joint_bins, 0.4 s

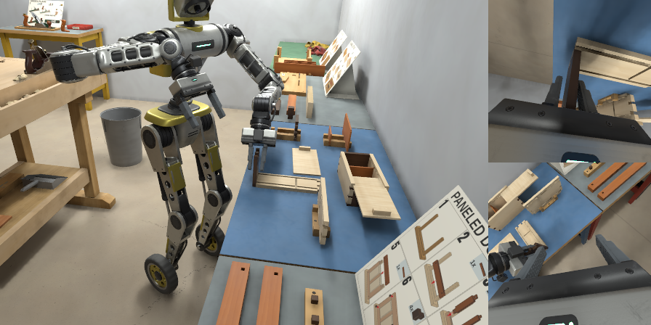R joints 79 84 -68 128 -112 71 47, 451 -331 256, 64 0 -77, 0 -100 0, 96. L joints 57 -2 -71 70 49 -60 5, 505 -166 61, 30 -50 -81, 86 51 1, 28. Torso joints 456. Base. Camera 1104 -1014 611, -54 71 -46, 78 62 4

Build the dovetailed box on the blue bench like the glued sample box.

128 128 128 128 128 128 128 222 135 155 138 184 134 96 146 66 128 128 128 128
